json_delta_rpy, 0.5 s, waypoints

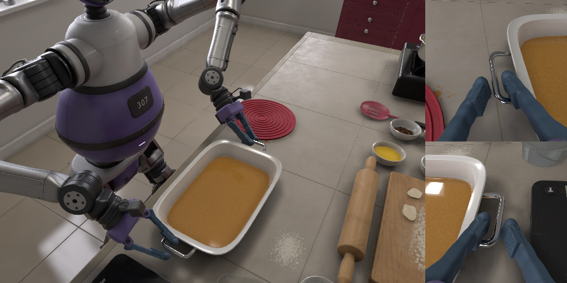R 583 -412 55, 77 21 -61, 0 -94 -33, 16. L 582 -7 57, 77 -21 -61, 0 -95 33, 16. Camera 863 -691 675, -39 65 -65, 86 51 0

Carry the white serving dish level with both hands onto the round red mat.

{"right": {"position": {"x": -0.9, "y": -0.5, "z": -2.1}, "rotation": {"roll": -0.3, "pitch": 1.0, "yaw": 0.0}, "grip": 0.00}, "left": {"position": {"x": -0.6, "y": -0.1, "z": -1.9}, "rotation": {"roll": 0.2, "pitch": 0.2, "yaw": -0.1}, "grip": 0.00}}
